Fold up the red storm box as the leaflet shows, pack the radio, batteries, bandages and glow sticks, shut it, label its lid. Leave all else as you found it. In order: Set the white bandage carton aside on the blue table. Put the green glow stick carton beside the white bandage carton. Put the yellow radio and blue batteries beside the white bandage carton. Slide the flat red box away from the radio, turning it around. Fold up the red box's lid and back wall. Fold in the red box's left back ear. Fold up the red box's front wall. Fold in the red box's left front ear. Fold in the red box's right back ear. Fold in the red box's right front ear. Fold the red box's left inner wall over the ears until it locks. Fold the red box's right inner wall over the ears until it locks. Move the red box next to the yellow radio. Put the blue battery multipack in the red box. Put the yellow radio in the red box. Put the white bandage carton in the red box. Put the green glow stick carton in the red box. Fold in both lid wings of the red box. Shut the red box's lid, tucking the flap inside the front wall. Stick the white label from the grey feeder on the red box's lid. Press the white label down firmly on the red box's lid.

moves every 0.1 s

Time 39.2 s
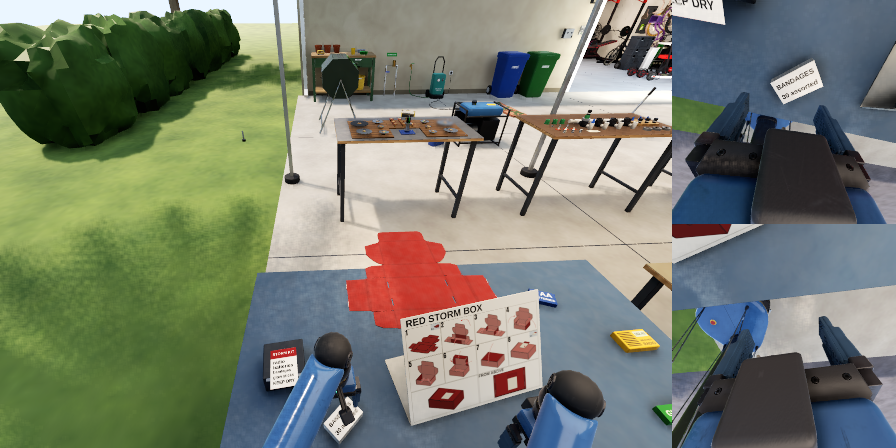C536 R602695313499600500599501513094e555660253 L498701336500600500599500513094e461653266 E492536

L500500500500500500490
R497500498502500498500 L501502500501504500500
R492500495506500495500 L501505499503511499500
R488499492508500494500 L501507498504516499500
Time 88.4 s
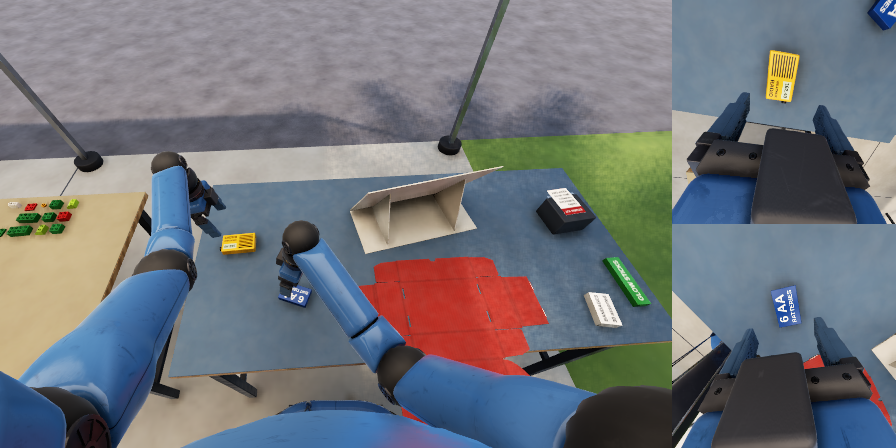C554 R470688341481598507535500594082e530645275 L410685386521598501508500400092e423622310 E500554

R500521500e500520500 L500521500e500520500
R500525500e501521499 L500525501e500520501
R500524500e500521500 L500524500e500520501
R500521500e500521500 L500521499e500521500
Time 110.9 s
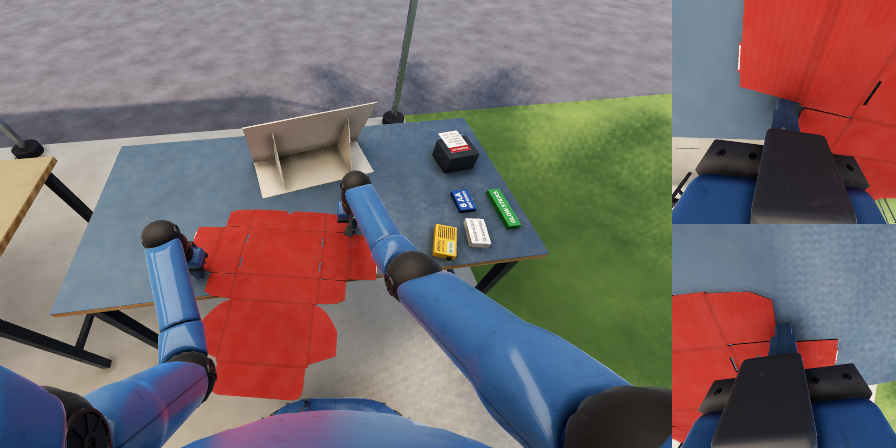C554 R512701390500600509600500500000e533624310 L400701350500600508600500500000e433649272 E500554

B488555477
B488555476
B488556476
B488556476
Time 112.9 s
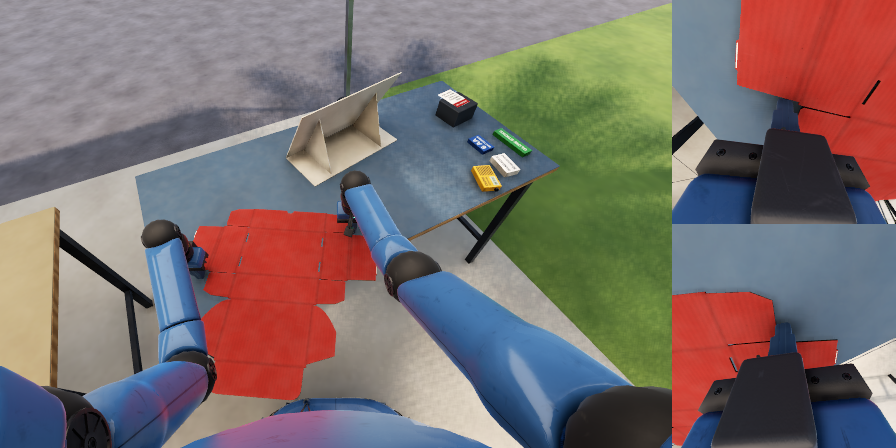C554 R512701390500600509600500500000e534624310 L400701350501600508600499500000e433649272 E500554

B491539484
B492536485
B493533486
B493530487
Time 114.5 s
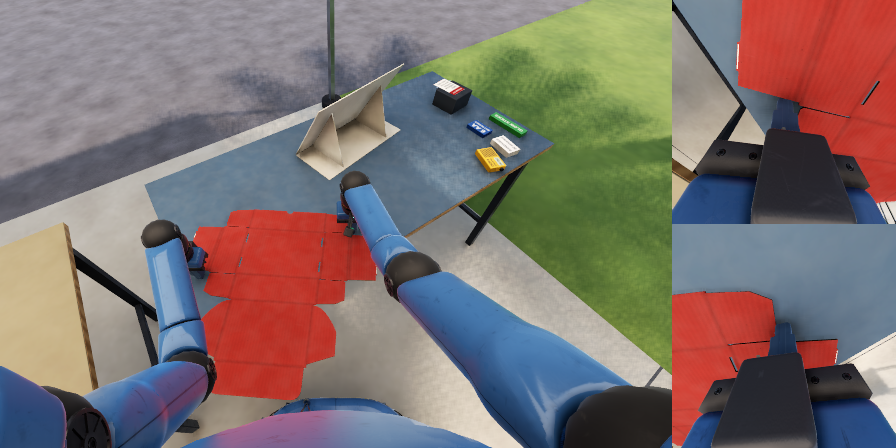C554 R512701390500600509600500500000e533624310 L400701350500600508600500500000e433649272 E500554

R509502480495500500500 L502501519503500500500
R510502472495500500500 L499501532507500500500
R509502466496500500500 L497500544510500500500
R507502462 L497500552510500500500
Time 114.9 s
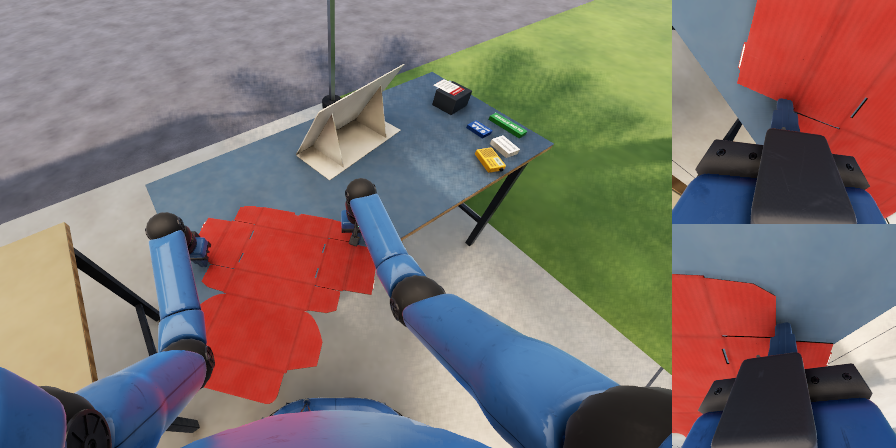C554 R515701379500600503600500501000e537634301 L400701363500598517600500501000e430646280 E500554

R504502459 L499501551511500500500
R500502455 L503501548511500500500
R496502452 L507501545511500500500
R492502453 L511501543510500500500
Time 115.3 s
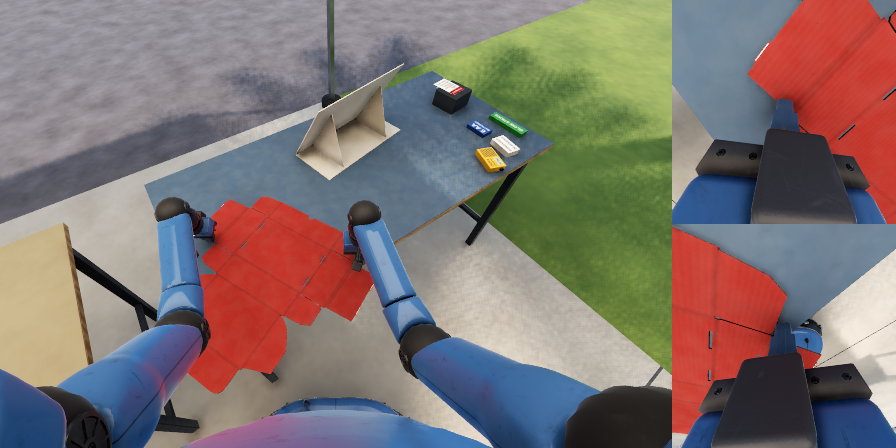C554 R516701359500600503600500501000e541646282 L400700384500594533600500501000e428640290 E500554

R488502455 L514501542509500500500
R483502458 L517501542509500500500
R479503460 L521502540508500500500
R476503462 L524502536507500500500
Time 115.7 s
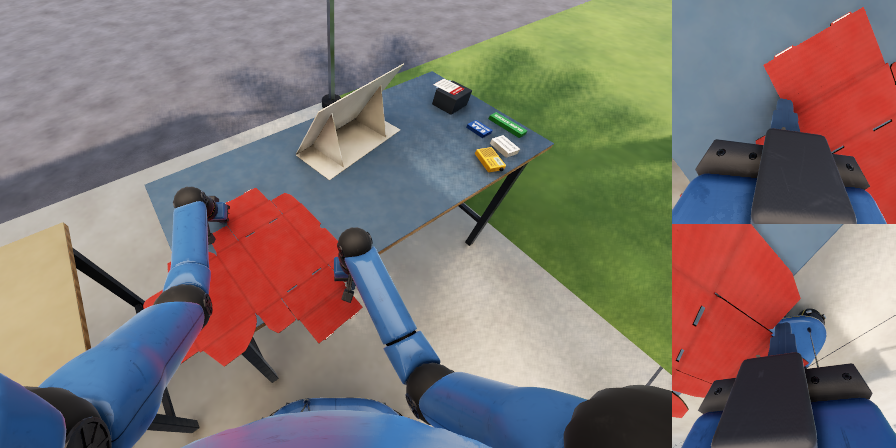C554 R509702340500600502600500501000e543651267 L408699402500590545600500500000e429634300 E500554

R473502465 L527502533506500500500
R469501468 L530502532506500500500
R467501471 L531502529505500500500
R470500477 L529503523503500500500
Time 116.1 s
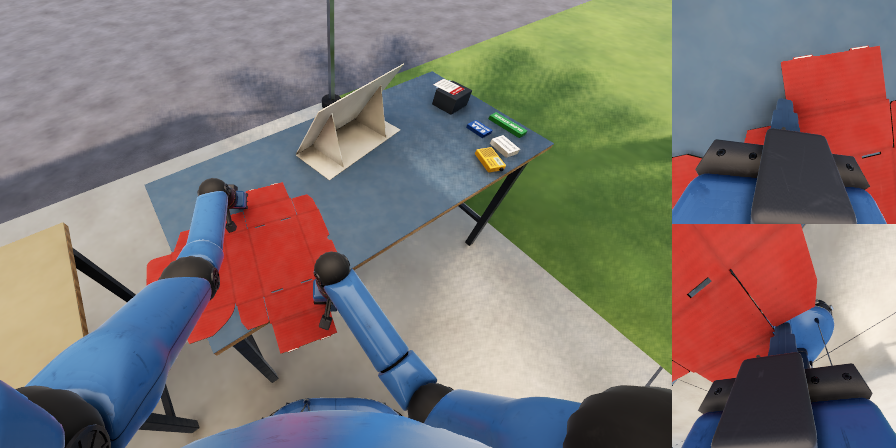C554 R495703325500600502600500501000e542653260 L420699416500585552600500501000e433625310 E500554

R475500483 L524503517502500500500
R485500491 L515503508
L506503502
hold
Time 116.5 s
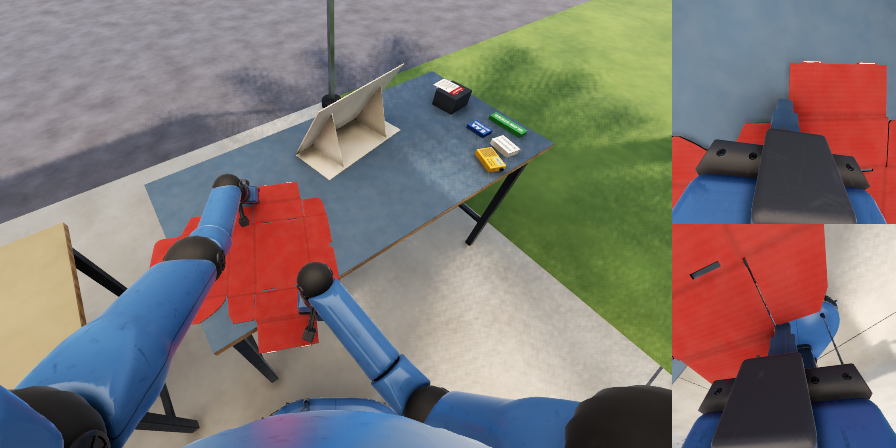C554 R489703320500600502600500501000e541652259 L426699420499584554600500501000e436620315 E500554

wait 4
R500500501
hold
hold
hold
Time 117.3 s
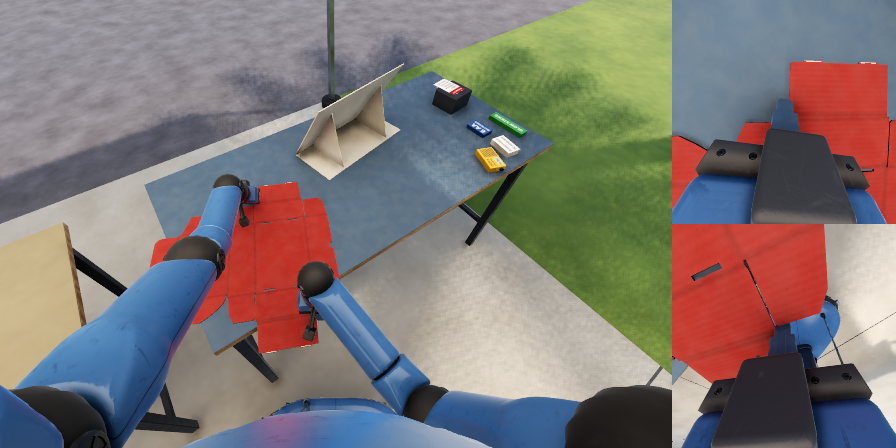C554 R489703321500600502600500501000e541652259 L426699420499584554600500501000e436620316 E500554

R504497498 L495500500
R508491496 L491495501
R509481495 L489483502499500500500
R508474495 L492475502
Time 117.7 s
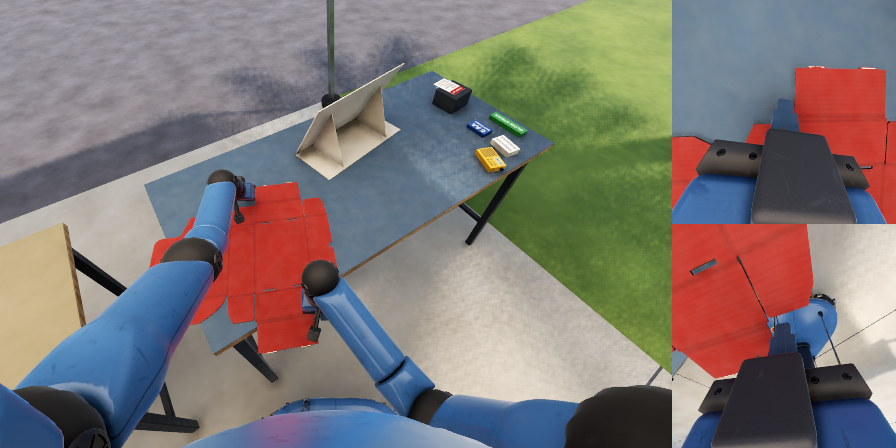C554 R492697318500600502600500501000e542653257 L423695421500585553600500500000e435620314 E500554

R505481497 L495481501
hold
hold
hold
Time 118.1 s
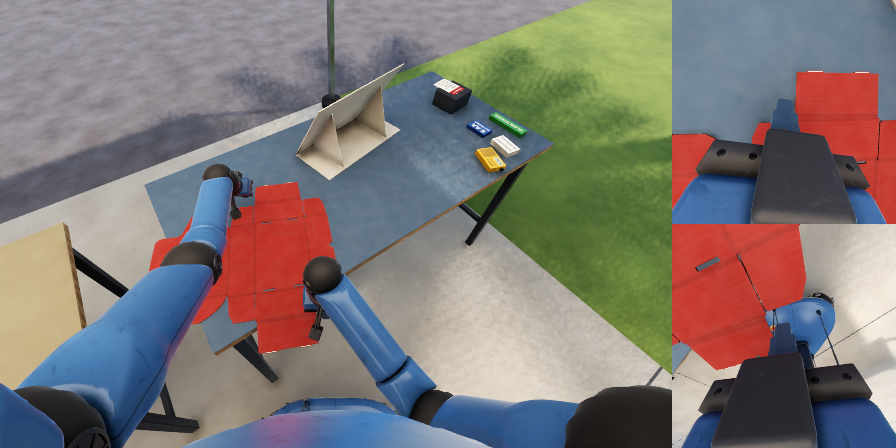C554 R493693318500600502600500501000e543653257 L422692421500585553600500500000e434621313 E500554

R500500500
hold
R500499499
hold
R500500499
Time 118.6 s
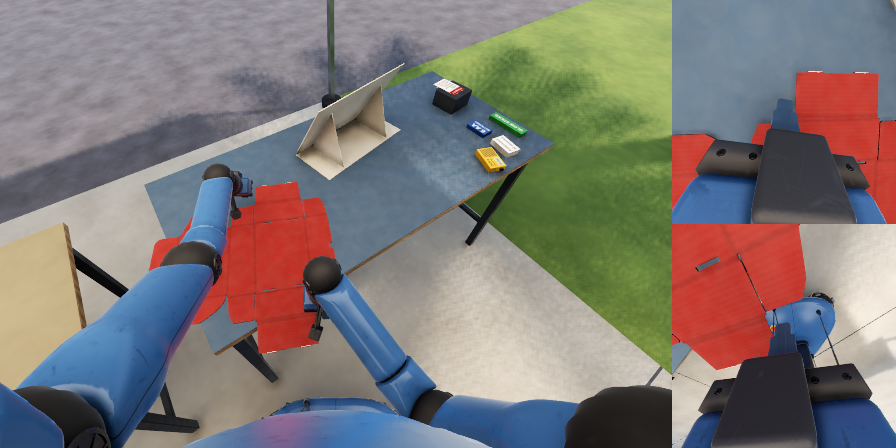C554 R493693318500600502600500501000e543653257 L422692421500585553600500500000e434621314 E500554

hold
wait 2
B501498503
B505493513
B510485527
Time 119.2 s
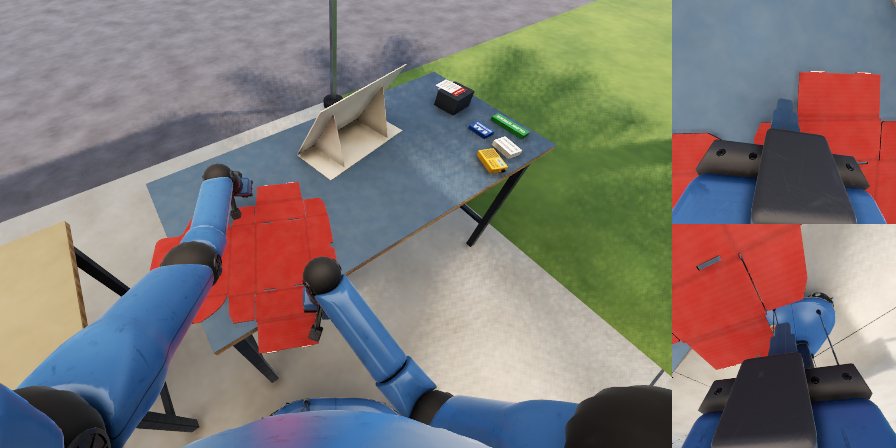C554 R493693318500600502600500501000e543653258 L423691421500585553600500501000e435621314 E500554

B516476540
B521469551
B525465561
R501500501 B527462567
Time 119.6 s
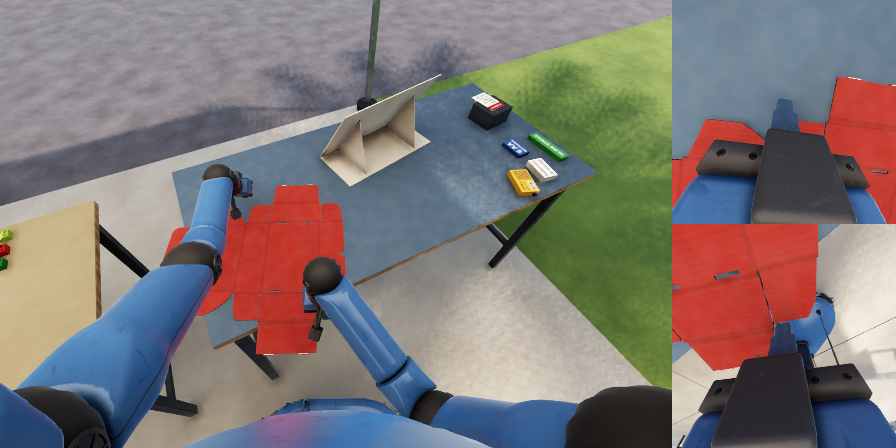C554 R492693318500600502600500501000e542653257 L422691421500585553600500501000e434621314 E500554

B529460571
B529460572
B529461571
B527463566
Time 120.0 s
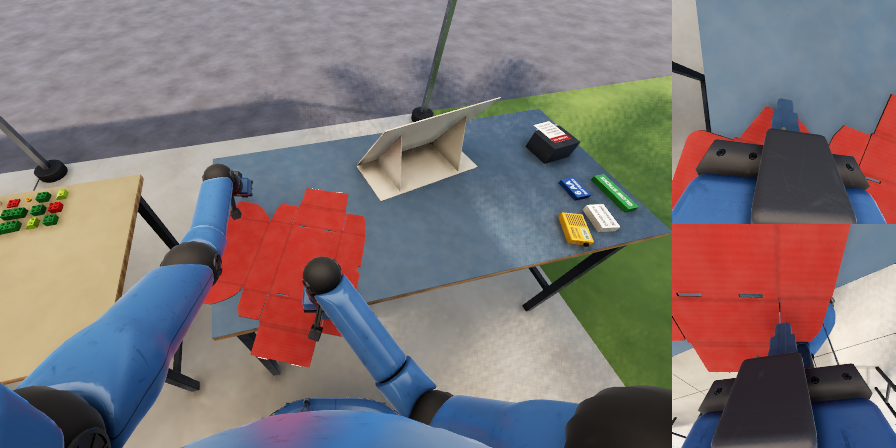C554 R492693318500600502600500501000e542653257 L422692421500585553600500500000e434621314 E500554

B523467558
B518473548
B514480536
B509488523
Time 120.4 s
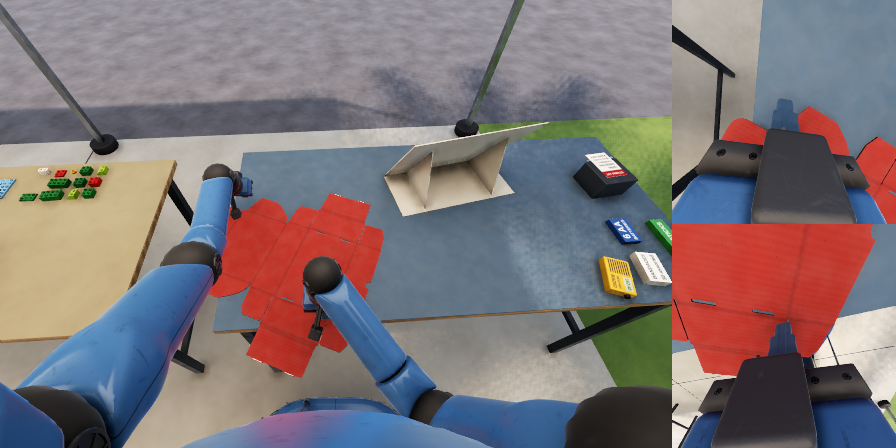C554 R492693318500600502600500501000e542653257 L422692421500585553600500500000e434621313 E500554

B503495509
hold
hold
hold
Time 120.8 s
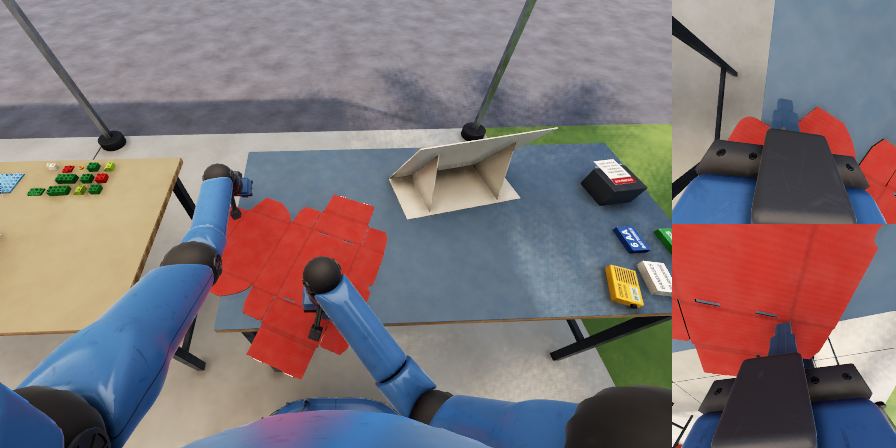C554 R493693318500600502600500501000e543653257 L422692421500585553600500500000e435621314 E500554

hold
hold
hold
hold
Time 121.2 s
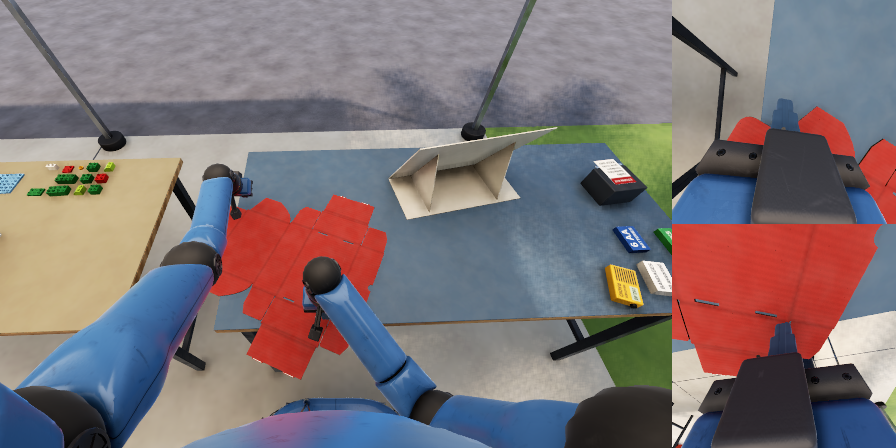C554 R492693318500600502600500501000e542653257 L422692421500585553600500500000e434621313 E500554

hold
R507499513501500500500 L503500483498500500500
R514500527502500500500 L506501466495500500500
R516500534502500500500 L508502457494500500500
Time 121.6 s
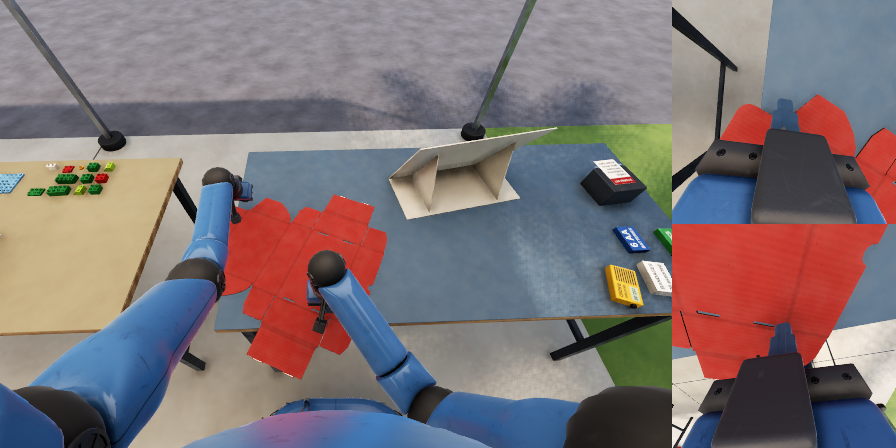C554 R496693324500600503600500501000e542652259 L424692414500587550600500501000e436629306 E500554

R519499539503500500500 L509500451493500500500
R521499543503500500500 L510502445492500500500
R521499544503500500500 L511502443492500500500
R522499544503500500500 L511502443491500500500
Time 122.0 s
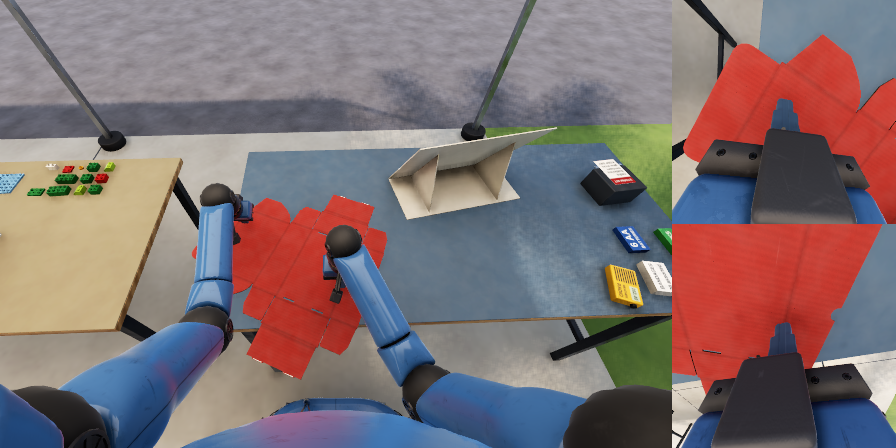C554 R504693342500600507600500501000e541650269 L428692391500591541600500501000e439643288 E500554

R522500545504500500500 L511502443491500500500
R522500545504500500500 L511501443491500500500
R522499545503500499500 L510501443491500500500
R522499544503500499500 L510501443492500500500
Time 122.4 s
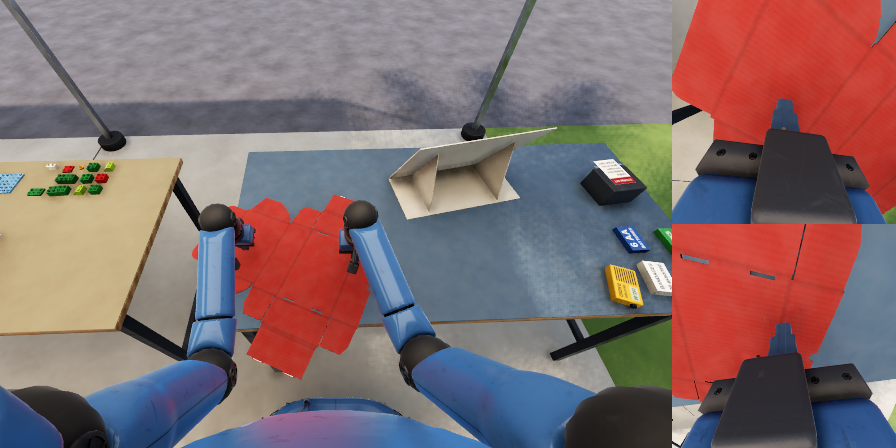C554 R514693362500599511600500501000e540646281 L432693367499596529600500501000e442650271 E500554

R521499544504500500500 L510502442491500500500
R521499545504500500500 L510502443491500500500
R522499545503500500500 L511501443491500500500
R522499544503500500500 L511501443491500499500
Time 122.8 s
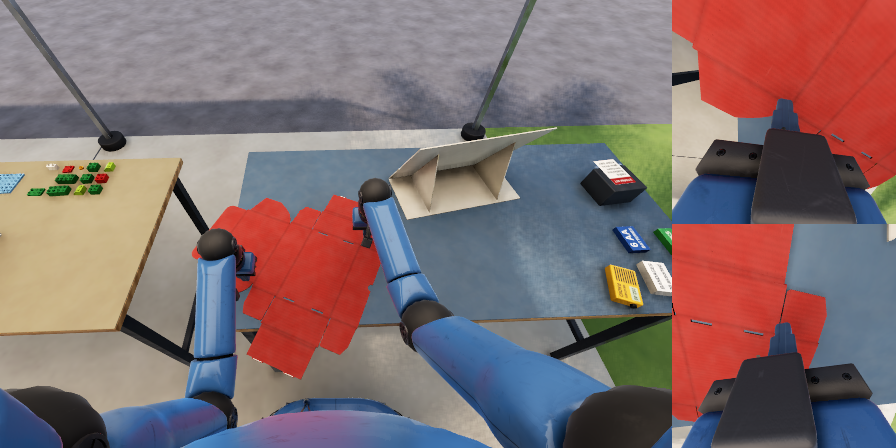C554 R524693382500599515600500501000e542638295 L437693342499599517600501501000e444654254 E500554

R521499544504500500500 L510501442491500499500
R517499538 L510501444492501500500
R509499521502500500500 L510501448492501500500
L508500458493500500500
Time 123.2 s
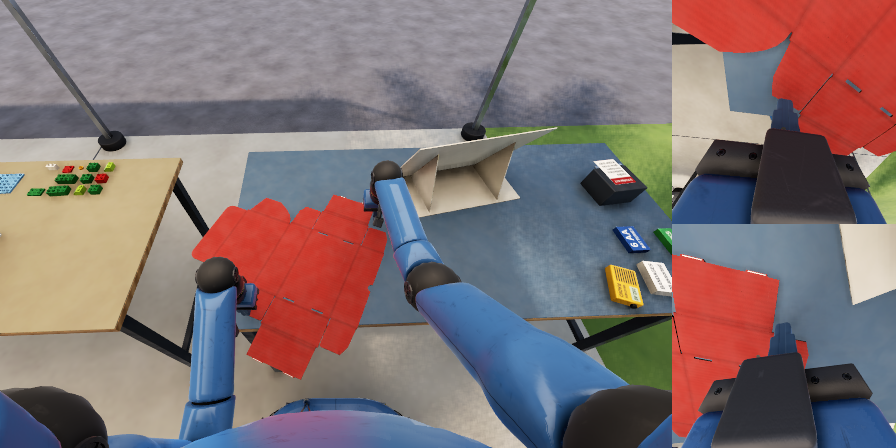C554 R531693397500598519600500500000e543629307 L441694318500600505600500500000e446654237 E500554

L504500476
R499499499
hold
hold
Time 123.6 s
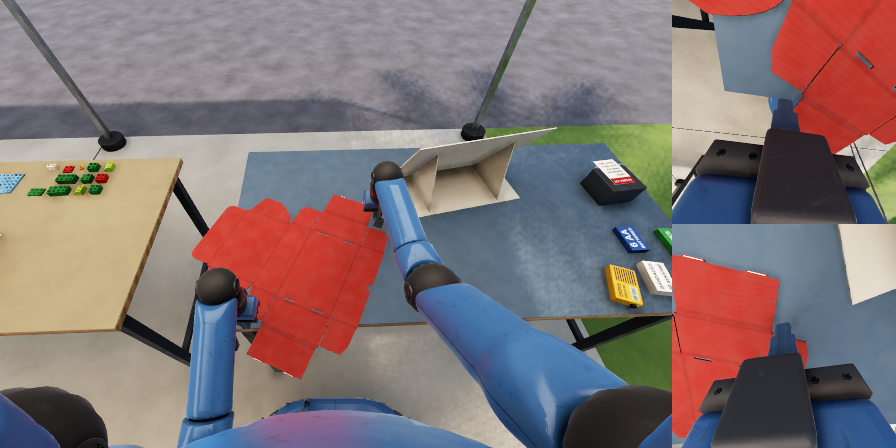C554 R531693397500598520600500500000e543629307 L442694312500600502600500501000e446654233 E500554

hold
R500509499 L500509500
R500518499 L500518499
R500519499 L500518499
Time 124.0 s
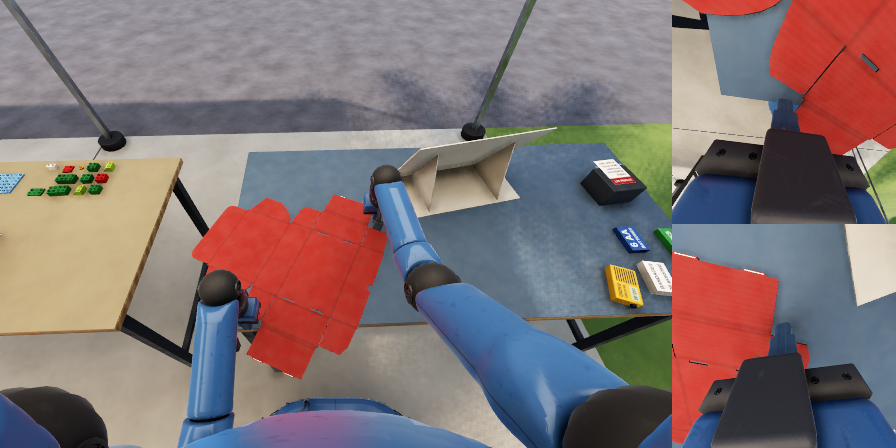C554 R531697397500598519600500500000e543629307 L442698312500600502600500501000e446654232 E500554

R500514498499500500500 L500513502
R504507490498500500500 L497507510
R511502480496500500500 L492502519
R519502470494500500500 L486500526
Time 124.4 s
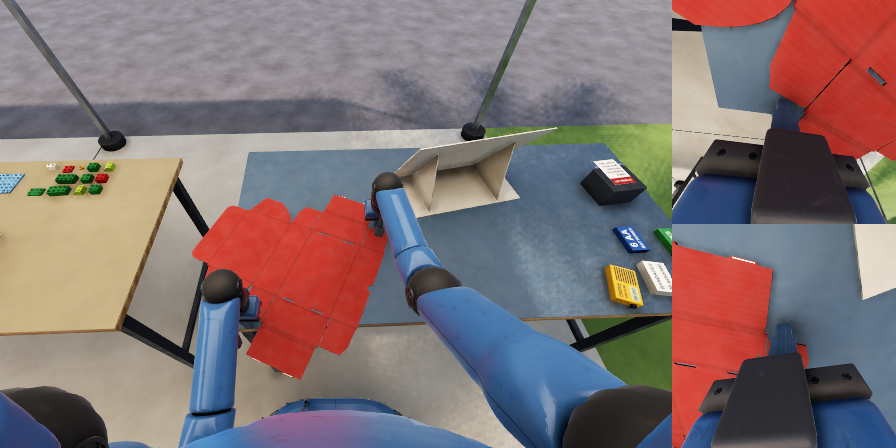C554 R533701393500599516600500500000e544631305 L441701316500600501600500501000e446654236 E500554

R524502464492500500500 L482500532
R524502459490500500500 L482500537
R522502456490500500500 L485500537
R518502455493500500500 L488500538
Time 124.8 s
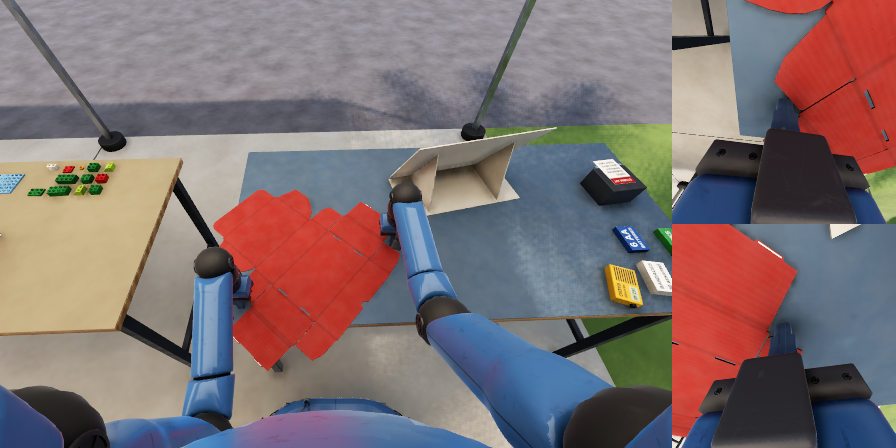C554 R544701376500600504600500500000e549640294 L433701330500600501600500501000e444654251 E500554

R516501455 L491500539
R513501454 L494500539
R510501454 L499500536
R507501452 L503500535
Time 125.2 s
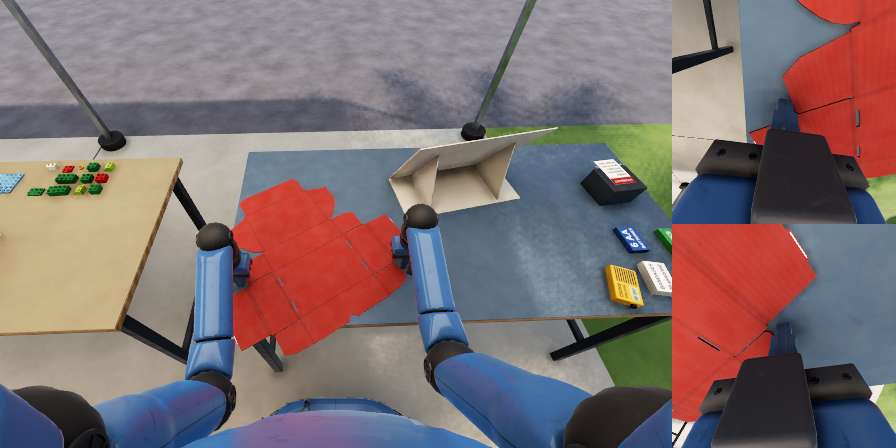C554 R550701356500600503600500501000e552649275 L431701345500600501600500501000e442652266 E500554

R503501452 L507500537
R499501454 L510501536
R497501455 L513500535
R495501461 L514501529
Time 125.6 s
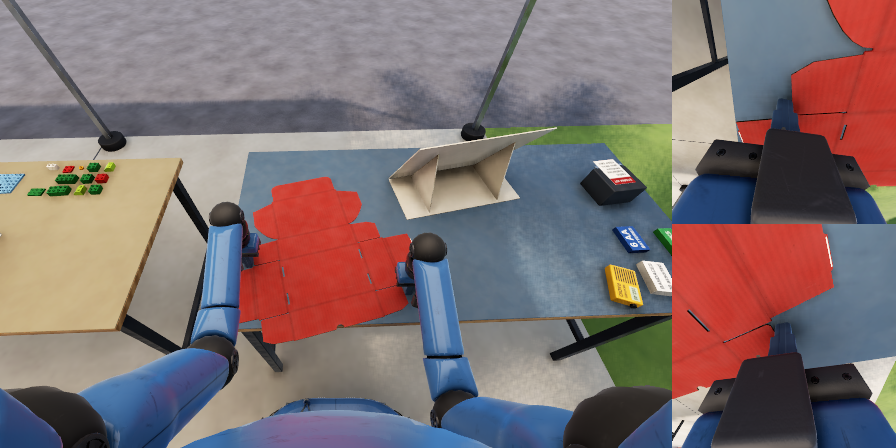C554 R550701336500600502600500501000e553654255 L435701361500600501600500501000e442647281 E500554

R494501469 L513500523
R497501484 L509500514
R499501496
hold
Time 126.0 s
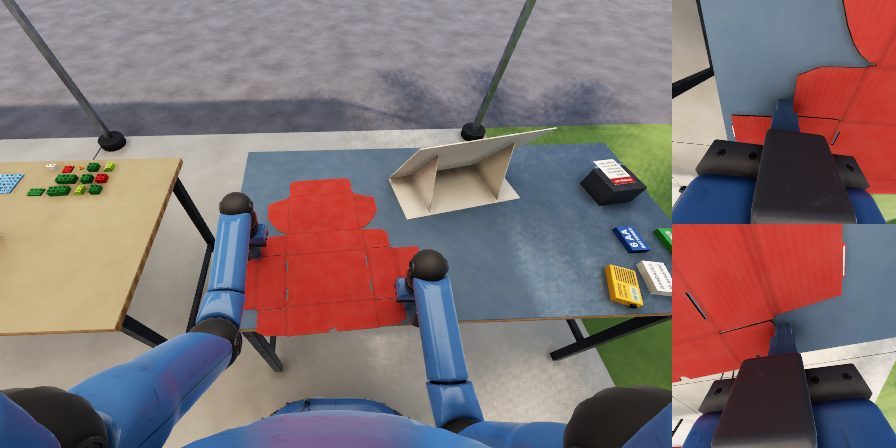C554 R548701327500600502600500501000e553654247 L438701367500600502600500501000e443644286 E500554

L500500499
R500500500500500500540 L499500500
R504495501500500500540 L496498503
R508489502500500500540 L492494508
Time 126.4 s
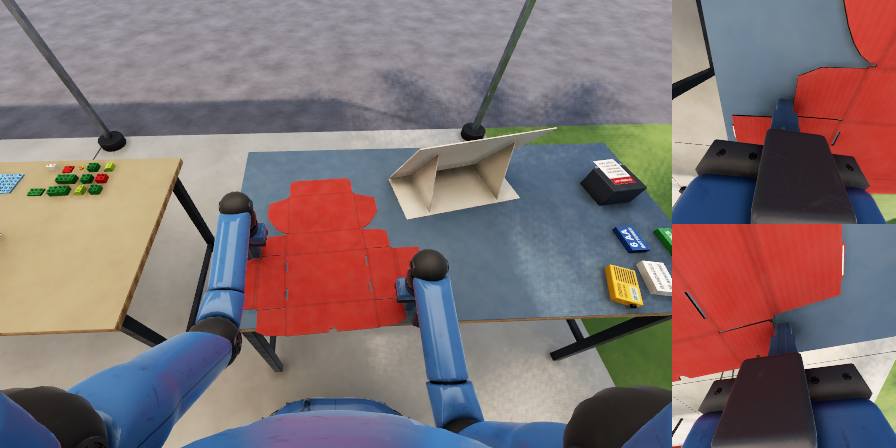C554 R549701327500600502600500501000e553654247 L438701368500600502600500500000e443644287 E500554

R506483503501500500540 L492484510
R500481505501500500540 L495477512503500500500
R486486521504498501540 L498481523509499500500
R474492537508497501540 L499489536515497501500
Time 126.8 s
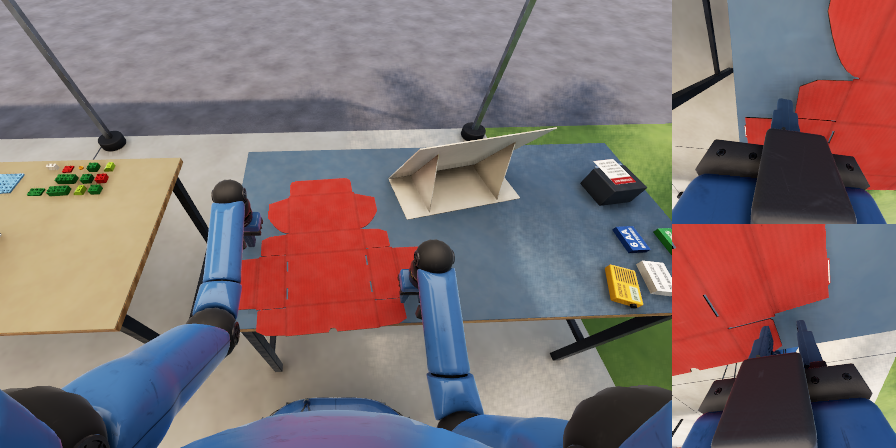C554 R548694332499600505600501502044e553654251 L435693375500600508600500501000e442642291 E500554

R468495545510496501540 L500495542517497501500
R466497547510496501536 L501497542518497501500
R466497548510496502500 L501496542519497501500
R467497547510495502500 L500495542518497501500
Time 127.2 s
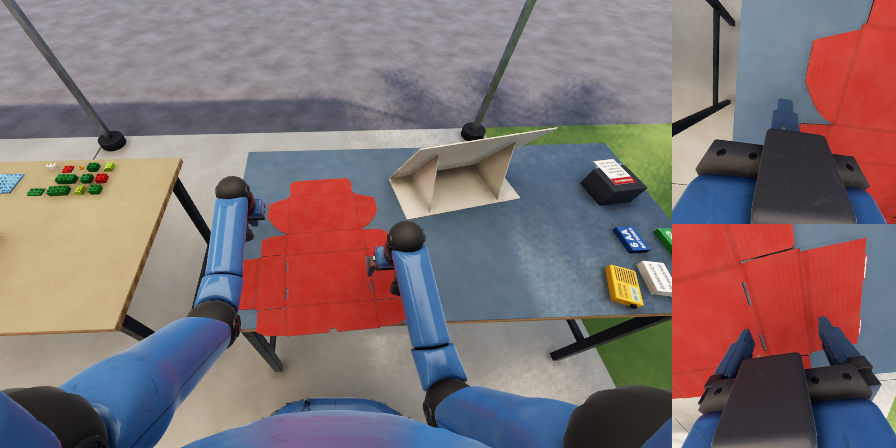C554 R533692352497598519600502508094e550652263 L435691393497594534600501506000e442640293 E500554

R467497546511495502500 L500496539517497501500
R466497546511496502500 L500496533515498501500
R466497547511496501500 L500497520510499500500
R466496547511496501500
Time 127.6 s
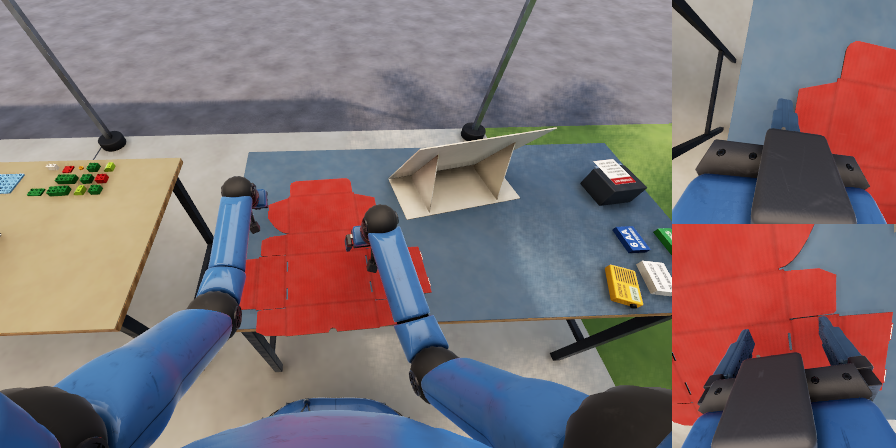C554 R519691372493594534599502515094e544648276 L435690407495585552600500509000e442638296 E500554

R466496546510495502500
R467496546510495502500
R467496546511496502500
R467496546511496502500
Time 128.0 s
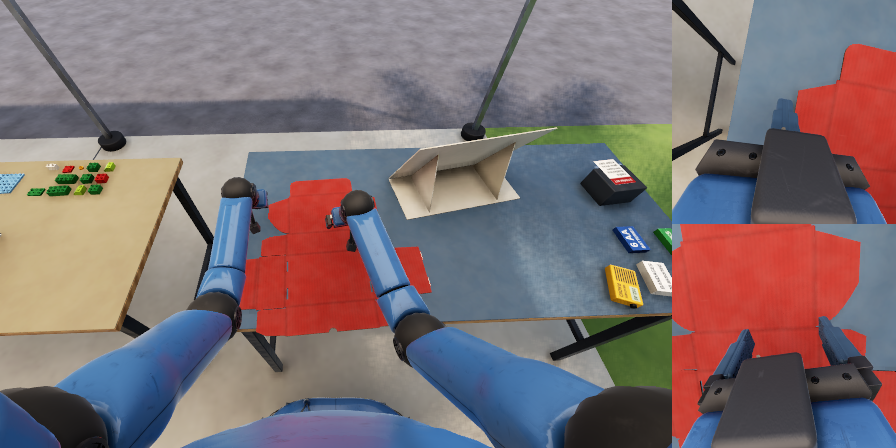C554 R504689393489588547598501521094e537641290 L435690407495585553600500509000e443638296 E500554

R467496545510495501500
R470496541509496501500
R481497525506498501500
hold
